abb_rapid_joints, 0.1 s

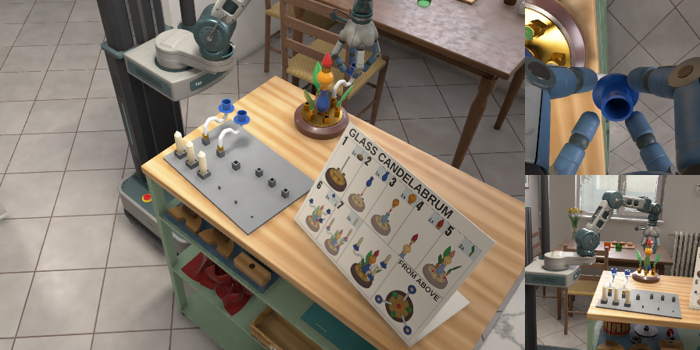R joints -12 -19 26 81 0 73 -13, 592 258 151, 0 0 -100, 72 70 0, 45, tips 0 -32 157, 32 0 157, 0 32 157, -32 0 157. Torso joints 587. Base. Camera 1267 -898 1042, -47 51 -72, 74 67 0
MoveAbsJ [-12.2,-18.7,25.7,80.7,-0.3,73.5,-13.0], vmax, fine, tool0;
g_MoveTo 45.2;
Set_thumb [0.0,-32.2,157.0];
Set_index [32.3,0.0,157.2];
Set_middle [0.0,32.0,157.3];
Set_ring [-32.1,0.0,157.2];
Set_torso [586.7];
Set_base [0.0,0.0,0.0];

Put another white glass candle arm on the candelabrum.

MoveAbsJ [-12.4,-18.5,25.3,79.6,-0.3,74.9,-13.1], vmax, fine, tool0;
g_MoveTo 45.7;
Set_thumb [0.0,-32.3,157.0];
Set_index [32.7,0.0,157.2];
Set_middle [0.0,32.4,157.4];
Set_ring [-32.3,0.0,157.2];
